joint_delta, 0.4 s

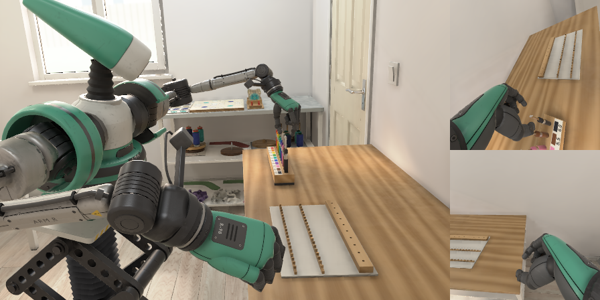R joints -32 87 51 98 117 -57 14, 512 -388 210, 1 60 -80, 100 -3 -1, 13, tips 15 27 124, 15 67 126, 6 44 74, -10 41 66, -21 39 60. L joints 90 93 -68 96 111 -69 -31, 476 458 192, 0 0 -100, -84 54 0, 22, tips 15 -22 125, 15 -75 126, 6 -44 74, -10 -40 66, -22 -39 59. Torso joints 200. Base. Camera 603 -880 522, -24 93 -28, 97 24 -5

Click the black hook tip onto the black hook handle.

R500500500500500500500501t500500500i499500500m500500500r500500500l500500500 L500500500500500500500487t500492500i500512500m500500501r500499499l500500500 B500500500
